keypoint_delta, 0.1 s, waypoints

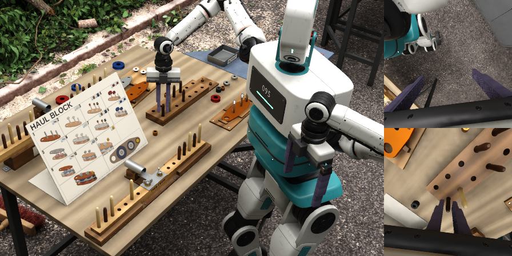R -57 1254 1737, 1 98 -21, 100 -1 3, 22. L 343 997 1055, 0 100 0, 40 0 -92, 128. Base. Camera 1319, 3 61 79, 100 -5 0

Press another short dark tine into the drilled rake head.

R500500501521500501478500499 L500500500 B499500500
